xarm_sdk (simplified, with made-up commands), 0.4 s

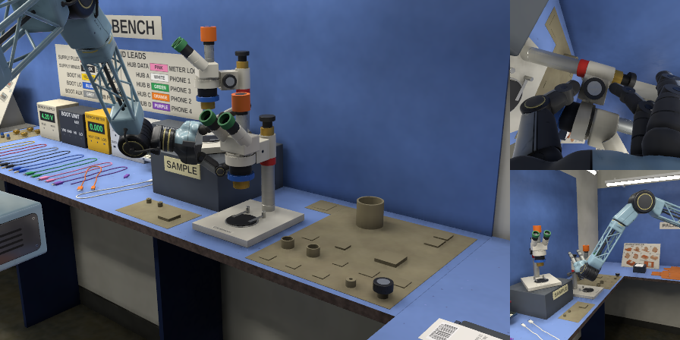R 911 69 198, 59 -80 -12, 22 1 98, 52, tips 0 -39 175, 30 109 169, 0 36 178, -30 109 169. Base. Camera -322 -855 599, 78 56 -29, 58 -82 -2
arm.set_servo_cartesian([910.9, 69.4, 198.5, 97.1, 10.3, 38.0])
arm.set_gripper_position(291)
arm.move_thumb(0.0, -39.3, 175.5)
arm.move_index(30.3, 108.8, 168.9)
arm.move_middle(0.0, 36.1, 178.0)
arm.move_ring(-30.3, 109.3, 168.7)
base.move(0.0, 0.0, 0.0)

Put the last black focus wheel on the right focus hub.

arm.set_servo_cartesian([908.4, 77.2, 199.3, 97.1, 10.3, 38.0])
arm.set_gripper_position(292)
arm.move_thumb(0.0, -38.6, 175.5)
arm.move_index(30.3, 123.5, 157.7)
arm.move_middle(0.0, 37.2, 177.9)
arm.move_ring(-30.3, 123.7, 157.5)
base.move(0.1, 0.0, 0.0)
